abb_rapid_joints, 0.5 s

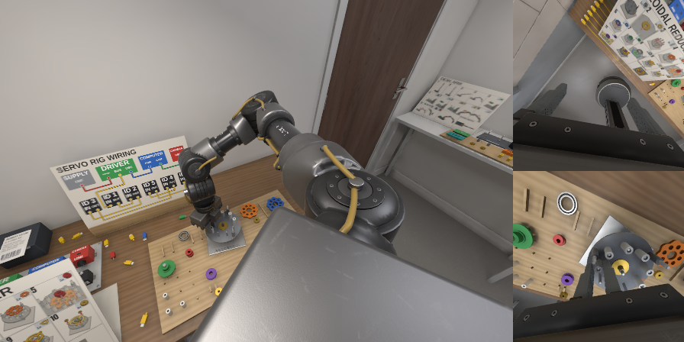R joints 83 50 -112 108 -65 -12 -37, 442 -350 108, 0 0 -100, 6 -100 0, 18. L joints 131 40 -122 96 -83 30 139, 522 359 445, 0 0 -100, 0 -100 0, 110. Torso joints 852. Base. Head -60 42. Camera 92 -73 754, 37 -64 -67, -87 -50 0
T_ROB_R: MoveAbsJ [83.4,49.7,-112.4,108.3,-65.0,-12.1,-36.8], vmax, fine, tool0;
T_ROB_R: g_MoveTo 17.9;
T_ROB_L: MoveAbsJ [131.4,39.9,-122.3,96.4,-83.5,30.0,139.3], vmax, fine, tool0;
T_ROB_L: g_MoveTo 110.0;
Set_torso [851.6];
Set_base [0.0,0.0,0.0];
Set_head [-60.0,41.9];

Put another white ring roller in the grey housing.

T_ROB_R: MoveAbsJ [87.5,46.9,-109.7,116.2,-71.1,-10.7,-26.1], vmax, fine, tool0;
T_ROB_R: g_MoveTo 23.9;
T_ROB_L: MoveAbsJ [131.3,39.9,-122.4,96.1,-83.4,30.0,139.0], vmax, fine, tool0;
